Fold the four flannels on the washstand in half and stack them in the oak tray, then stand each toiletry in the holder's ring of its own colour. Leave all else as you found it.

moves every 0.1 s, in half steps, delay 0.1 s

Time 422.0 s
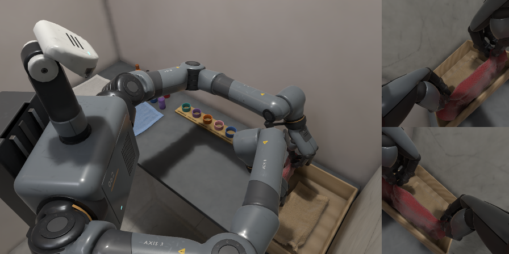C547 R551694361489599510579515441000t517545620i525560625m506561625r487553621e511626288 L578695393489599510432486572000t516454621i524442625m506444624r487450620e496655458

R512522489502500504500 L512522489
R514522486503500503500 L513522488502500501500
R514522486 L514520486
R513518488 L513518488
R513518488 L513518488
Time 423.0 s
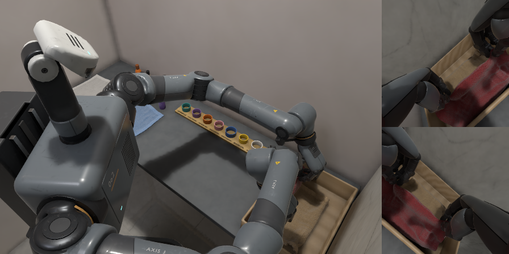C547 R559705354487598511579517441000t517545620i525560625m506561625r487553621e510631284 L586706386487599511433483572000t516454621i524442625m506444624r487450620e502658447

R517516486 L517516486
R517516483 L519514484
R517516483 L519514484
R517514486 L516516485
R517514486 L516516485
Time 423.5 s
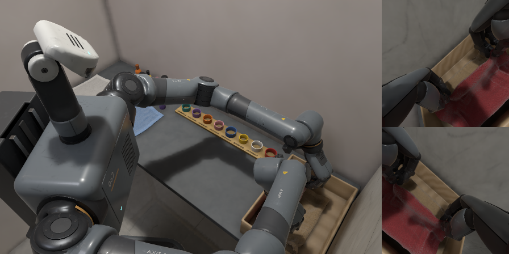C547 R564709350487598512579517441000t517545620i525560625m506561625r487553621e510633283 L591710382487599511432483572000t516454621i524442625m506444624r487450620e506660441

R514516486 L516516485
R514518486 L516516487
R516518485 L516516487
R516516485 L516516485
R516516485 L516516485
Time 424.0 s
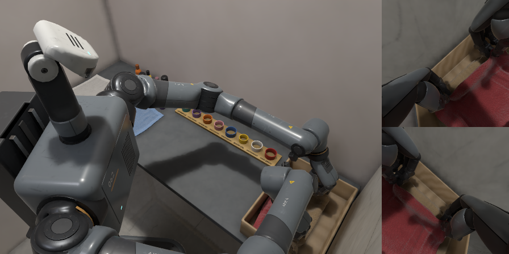C547 R568714346487598512579517441000t517545620i525560625m506561625r487553621e509636283 L595715378487599511432483572000t516454621i524442625m506444624r487450620e509660434

R514516486 L516516485
R516516487 L514516486
R515516489 L513514488
R513514488 L513514488
R512512489 L512512489
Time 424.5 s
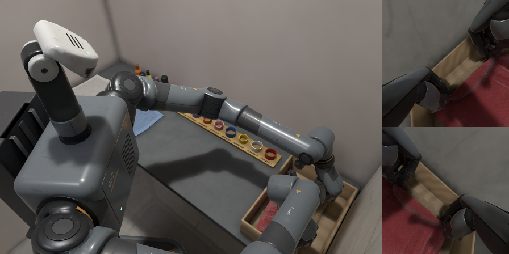C547 R572718343487598512579517441000t517545620i525560625m506561625r487553621e509638283 L599719374487599511432483572000t516454621i524442625m506444624r487450620e511660426

R511510491 L511512491
R509510492 L509510492
R506510492 L509510492
R505508494 L508508494
R507506495 L505506494
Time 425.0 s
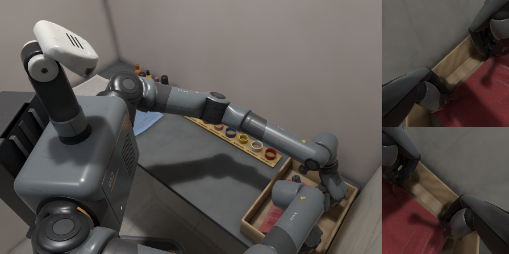C547 R575721340487599512579517441000t517545620i525560625m506561625r487553621e509640283 L602722372487599511432483572000t516454621i524442625m506444624r487450620e513660421

R505506497 L504504495
R503504497 L504504495
hold
hold
hold
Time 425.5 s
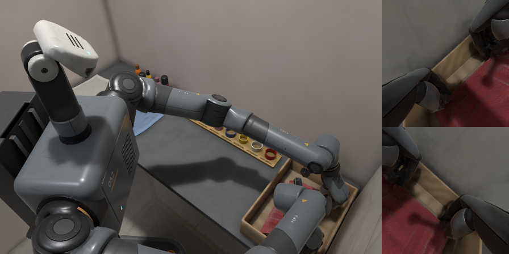C547 R576722339487599512579517441000t517545620i525560625m506561625r487553621e509640283 L603723371487599511432483572000t516454621i524442625m506444624r487450620e513660419

R500500500
R500500500499500502500t505531482i498475489
Rt503522489i498480492m500488495r500502500 Lt504477487i498520491m500509495r500498501
Rt501503498i499492497m500494497r500505500 Lt502495498i499509497m500503498r500494501
R501498498t499488503i500501500m500501499r499509500 L500498500502500501500t500513502i500497499m500494500r499488500
Rt499488503i500500499m500499499r499506500 Lt500511503i500500499m500497500r499494500
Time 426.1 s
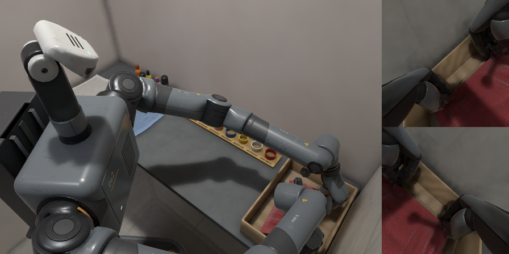C547 R576722339487598511579517441000t517544621i525560625m506561625r487556621e509640284 L603723371487599511432483572000t516455621i524442625m506444624r487446621e513659418

Rt499482503i501507500m500506500r499509500 L501498498t500517503i501494500m500492500r499492500
Rt500492501i500503500m500502500r500502500 L501498498499500502500t500508501i500497500m500497500r500497500
R500498500500498500500t500492500i501507500m500506500r499507500 Lt500508500i501492500m500493500r499492500
Rt500495500i501506500m500506500r499506500 L500498500t500507500i501492500m500493500r499491500
R500498500 L500498500r499493500
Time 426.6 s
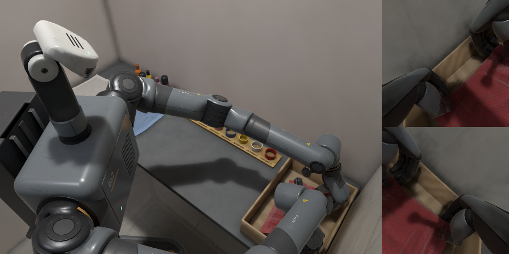C547 R576722339487598511579517442024t517526624i525567624m506567624r486567621e509640284 L603723371486598511432482572023t516473624i525434624m506434624r486433621e514659417

R500498500 Lm500496500
L500498500
hold
R500496500 L501494498
R500492500 L501490498m500498500
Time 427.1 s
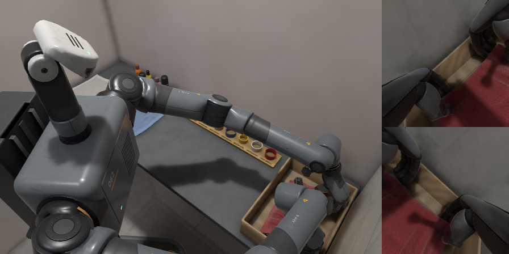C547 R577721339487598511579517442030t516524624i526570624m506570625r485570621e509640283 L603722371486598511432482572030t516476624i526430624m506431624r485430621e514659417

R500486500 L500484500
R499482502 L500480500m500498501
R499478502 L499478502m500498501
R497476500 L499474502
R496472502498500499500 L496472505498500499500m500499500
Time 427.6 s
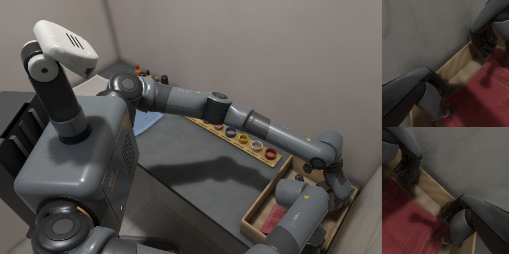C547 R576716339487598511579517442030t516524624i526570624m506570625r485570621e509637282 L603717371486598511432483572031t516477624i526430624m506429625r485430621e514658420

R495468503 L493468505m500500499
R493466505498500499500 L492468506498500499500
R492466506497500497500 L490466505497500497500m500501500e497490531
R488466505495500496500 L488466505497500497500
R483466504495500496500 L486466507498500496500
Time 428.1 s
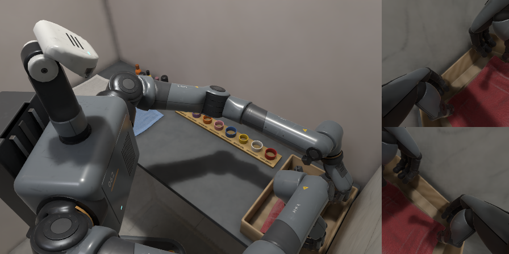C547 R574707340489599509580514441030t516524624i526570624m506570625r485570621e509632281 L601708372489599509432486572030t516477624i526430624m506430625r485430621e513656428

R480466504497500497500 L481468507497500495500
R479468506497500497500t500498500i500502500m500502500r500502500e499488489 L479468506495500496500t500501500i500498500m500499500r500498500
R479470506497500495500 L479470506495500496500
R479474506 L478474507497500497500t500502500i500498500m500498500r500498500
R479476506497500497500t500498500i500502500m500502500r500502500 L478476507497500497500t500503500i500498500m500497500r500498500
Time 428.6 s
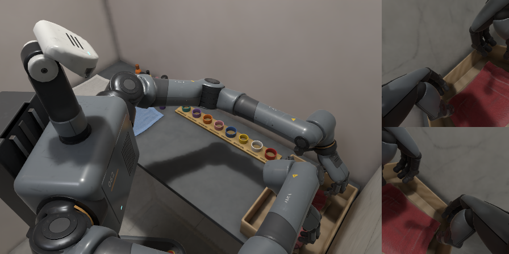C547 R569699342493600506580509441033t516522624i526572625m506572625r485572621e508627279 L596700374493600506432491572033t516478624i526428624m506429625r485428621e509656438

R476476506497500497500t500498500i500502500m500502500r500502500 L478478507497500497500m500498500
R475478508497500497500t500496500i500503500m500503500r500504500 L477478509t500503500i500497500m500497500r500497500
R475478508497500497500t500498500i500502500m500502500r500502500 L477478509498500499500i500498500r500498500
R474478509t501496500i500504500m500504500r500504500 L475478508497500497500t501504500i500496500m500496500r500496500
R472478508498500499500t501498500i500502500m500502500r500501500 L472480508t501502500i500498500m500498500r500498500
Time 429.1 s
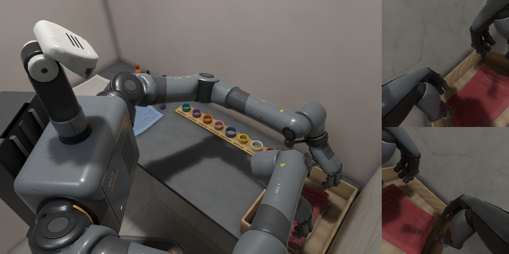C547 R562693344495600503581506441040t516519624i526575625m506575625r485576621e508623278 L590694376495600504431494573040t516481624i526425625m506425625r485425621e505656445

R472480508497500497500t500495500i500504500m500504500r500504500 L472480511498500499500t500504500i500496500m500496500r500496500
R472480508t500498500i500501500m500501500r500502500 L471480509497500497500t500502500i500499500m500498500r500498500
R469482508498500499500t500495500i500504500m500504500r500505500 L468482510t500505500i500496500m500496500r500496500
R468482510498500499500t500498500i500502500m500502500r500502500 L470482511498500499500t500502500i500498500m500499500r500498500
R467484511498500499500t500495500i500505500m500505500r500504500 L468484510498500499500t500505500i500495500m500496500r500495500
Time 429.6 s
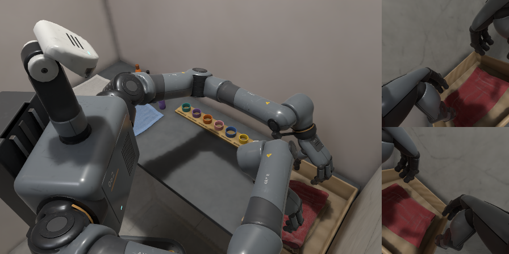C547 R554688346497600502581503441050t517513624i527580625m506580625r484581621e508620277 L581689378497600502431497573050t517486624i527420625m506420625r484420621e499656453

R467484511498500499500t500498500i500502500m500502500r500501500 L468484510498500499500t500502500i500498500m500498500r500498500
R465486510498500499500t500497500i500503500m500503500r500503500 L467486511498500499500t500504500i500496500m500496500r500497500
R467488508498500499500i500502500 L467488511i500498500r500498500
R471490509r500502500 L469490508
R474492509 L472494508500500500500
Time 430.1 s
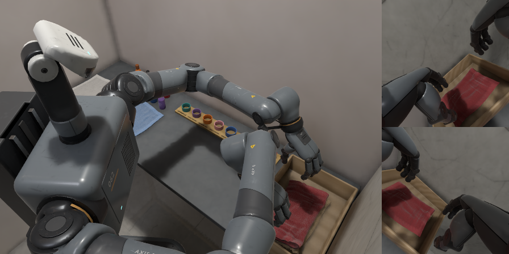C547 R545685348499600500581501441057t517510624i527583625m506583625r484584621e507617278 L573686381499600501431499573058t517490624i527417625m506416625r484416621e494655459

R476494506 L478494507
R480496504498500499500 L482496506498500499500
R486496504 L486496504
R489498504 L489498504
R493500502
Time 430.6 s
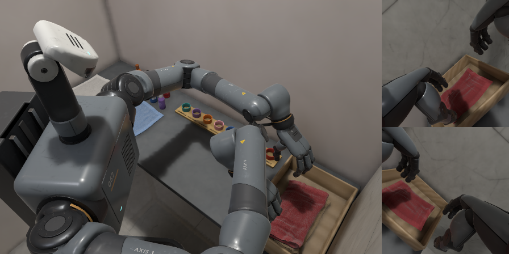C547 R540684350499600500581500441057t517510624i527584625m506584625r484584621e508617279 L568685383500600500431500573058t517491624i527417625m506416625r484416621e490655463

hold
hold
hold
hold
B500500504
B500500510
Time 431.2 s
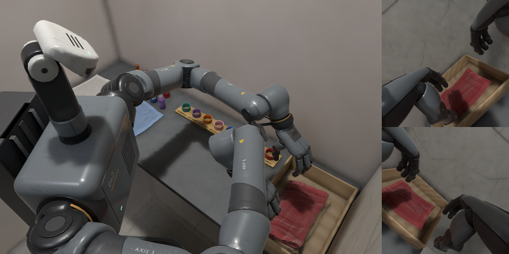C547 R540684350499600499581500441057t517510624i527584625m506584625r484584621e508617279 L568685383499600500431500573058t517491624i527417625m506416625r484416621e490655463

B500500518
L499500502 B500500525
R500498503 L499500504 B500500532
B500500538
R499500502 B500500544
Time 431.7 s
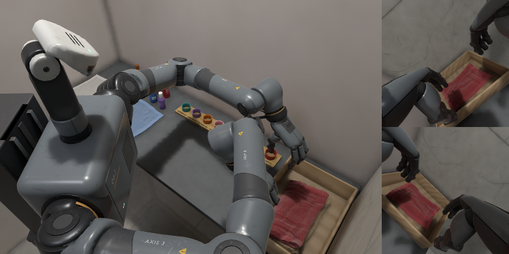C547 R540684360499600500585500448057t517510624i527584625m506584625r484584621e515617288 L565685395499600500425499567058t517491624i527416625m506416625r484416621e479655469

R499500502 B500500550
L499498502 B500500555
B500500560
B500500565
R499500502 L497500500 B500500570
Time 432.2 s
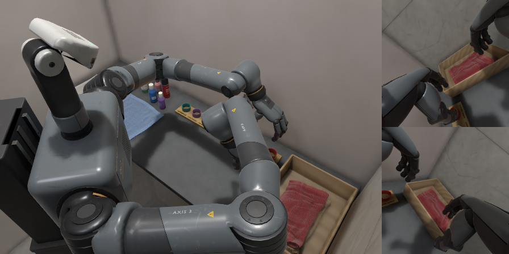C547 R537684384499600499594500466057t517510624i527584625m506584625r484584621e527617310 L554685423499600500414500550058t517491624i527416625m506416625r484416621e453655479

B500500574
B500500577
R500498500500498500500 B500500580
B500500582
B500500583
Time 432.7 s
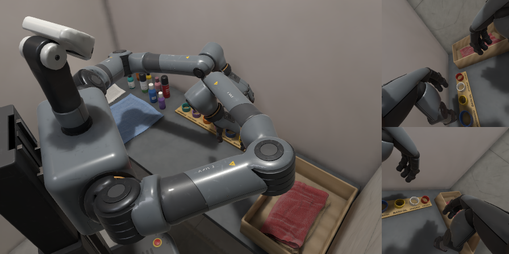C547 R524684416499600499600500495057t517510624i527584625m506584625r484584621e536617342 L530685458499600500403500524058t517491624i527416625m506416625r484416621e417655483

R498500499 B500500586
B500500586
B499500585
B499500585
B500500584
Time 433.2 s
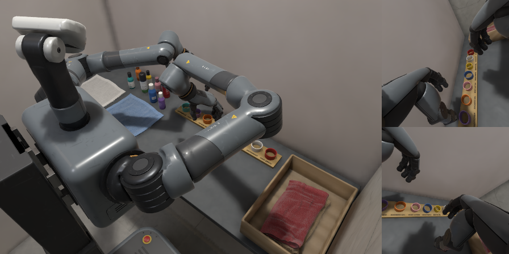C547 R500684445500600499596500526057t517510624i527584625m506584625r484584621e534617379 L492685487500600499400500492058t517491624i527416625m506416625r484416621e377655475

B500500582
B500500579
L500500500 B500500577
B500500573
B500500568
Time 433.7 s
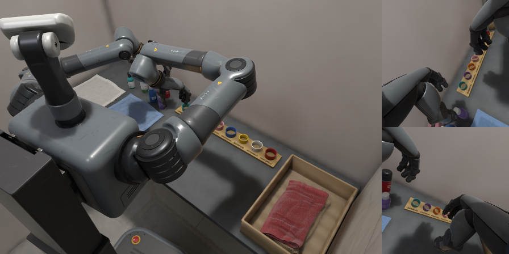C547 R470684465500600499584500554057t517510624i527584625m506584625r484584621e523617411 L450685503500600499407500463058t517491624i527416625m506416625r484416621e344655457

B500500563
B500500559
L503500500 B500500554
R501500498 B500500548
B500500542
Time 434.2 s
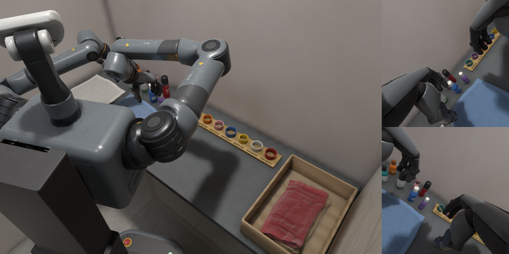C547 R444684473500600499570500571057t517510624i527584625m506584625r484584621e508617432 L416685505500600499418500443058t517491624i527416625m506416625r484416621e324655438

B500500535
R503500500 B500500529
L503500500 B500500522
B500500515
R503500500500502500500 L503498500 B500500508
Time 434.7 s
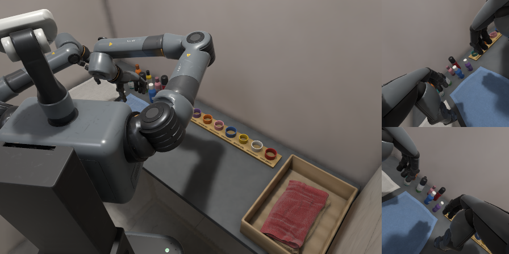C547 R431684475501600499561500579057t517510624i527584625m506584625r484584621e500617440 L399685504500600499425500434058t517491624i527416625m506416625r484416621e316655428

L503498500
hold
hold
hold
R500504500 L500504500
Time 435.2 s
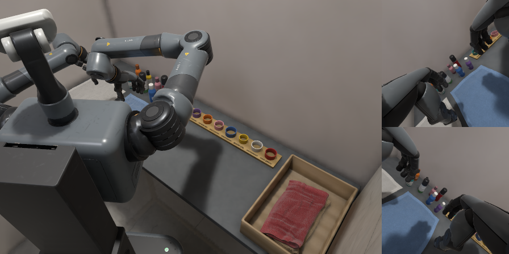C547 R430684475501600499561500579057t517510624i527584625m506584625r484584621e500617441 L398685504500600499425500433058t517491624i527416625m506416625r484416621e316655428

R500510500 L500510500
R503516500 L503516500
R503520500 L503522500
R503526500 L504528501501500498500
R503532500503502500500 L504534501
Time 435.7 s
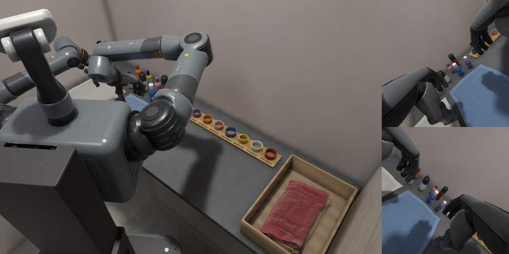C547 R431689475501600499561500579057t517510624i527584625m506584625r484584621e500619441 L399689504500600500425500433058t517491624i527416625m506416625r484416621e316657427

R503534500 L503536500
R501536498 L503536500
R501538498 L506536500501502498500
R501536498 L504536498
R503536500 L503536500
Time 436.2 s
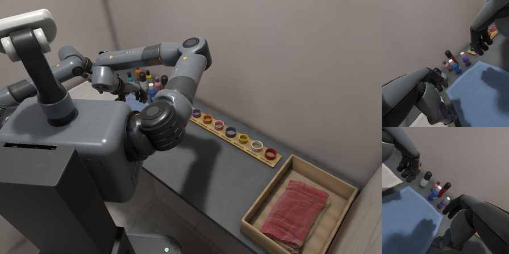C547 R432699475501600500562499578057t517510624i527584625m506584625r484584621e499624442 L400700504501600500425501434058t517491624i527416625m506416625r484416621e317661426

R503536500501500498500 L502538501
R501536498 L503538500
R500536500 L503536500
R501538498 L501536498
R501536498502500501500 L501538498
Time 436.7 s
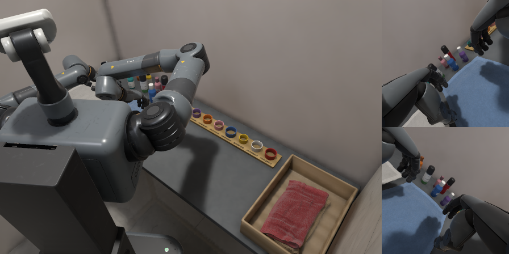C547 R432709475502600501562498578057t517510624i527584625m506584625r484584621e497629443 L401709504501600500425501434058t517491624i527416625m506416625r484416621e319665425

R500536500 L501538498
R503536500 L502536501503500500500
R501536498 L502536501
R498536499 L501538498
R498536499 L501536498
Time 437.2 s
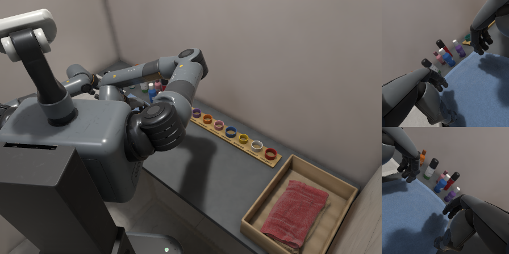C547 R432719475501600501562498578057t517510624i527584625m506584625r484584621e495634443 L401720504501600501425502434058t517491624i527416625m506416625r484416621e320669423

R500534500 L500534500
R500530500 L500528500
R501526498 L501524498
R501516498 L500518500
R500510500 L498512499
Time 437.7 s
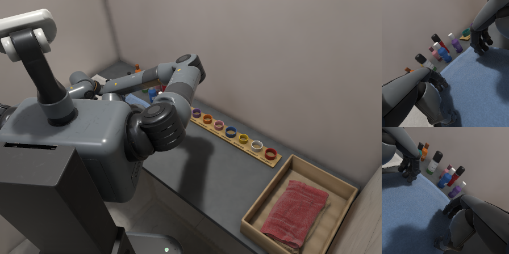C547 R432726475501600501562498578057t517510624i527584625m506584625r484584621e493638443 L401727504501600501425502434058t517491624i527416625m506416625r484416621e322672422

R500506500 L500506500
L500502500
hold
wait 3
R500502500 L500502500
R500504500 L500504500
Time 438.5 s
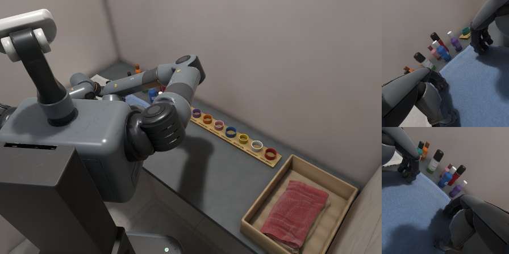C547 R432727475501600501562498578057t517510624i527584625m506584625r484584621e493638443 L401728504501600502425502434058t517491624i527416625m506416625r484416621e322673422

R498506499 L500506500
R500506500 L500506500
R500506500 L500508500
R500506500 L501508498
R501506498 L501506498
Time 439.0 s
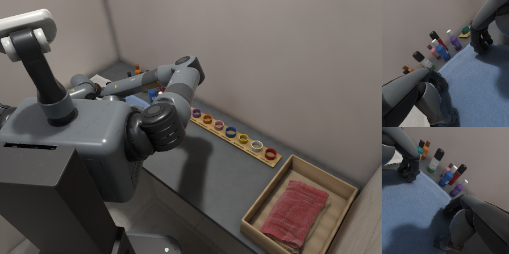C547 R432729476501600501562498578057t517510624i527584625m506584625r484584621e493639443 L401730504501600502425502434058t517491624i527417625m506416625r484416621e323673422

R501506498 L500506500
R500506500 L500508500
R500506500t500499500
R500506500
L500508500t500499499i500499500
R500506500
Lm500499500
Rm500501500 Lt501499500
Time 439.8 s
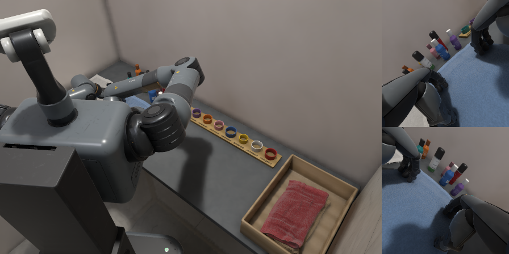C547 R432730475501600501562498578057t517510624i527584625m506584625r484584621e493640443 L401730504501600502425502434059t517491623i527417625m506416624r484416621e323673422

Rt500498500
Rt500499500r500498500 Lt501497500i500500501r500502500
Rt500509499i500495500m500497500r501494500 Lt501491500i500504500m500502500r501506500
Rt501519498i499489499m500494499 Lt501484500i499508500m500504500
Rt502526496i499485499m500492499 L500508500t501478498i499511499m500506499
Rt502527495i499485498m500490499r500496500 Lt502476496i499513498m500508499r500503500
Rt501516497m500491500r501493500 Lt502478496i499512498m500509499r500505500
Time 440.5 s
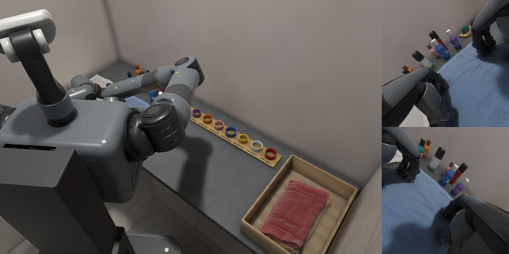C547 R432730475501600502562498578027t518531621i526572624m506578624r485578621e492640443 L401730504501600502425502434036t517476622i526425624m506421624r485422621e323673422

Rt500503500i500494500m500493500r501491500 L500508500t501490498i499508499m500507500r501507500
R500504497t499495502i500497500m500494500r501492500 Lt500500501i500504500m500506500r501507500
R497506495t499494502i500499501m500495500r501494500 L494508495t499505502m500505500r501506500
Rt499494502r500495500 Lt499506502i500501500r500505500
Rt500494502i500500501r500497500
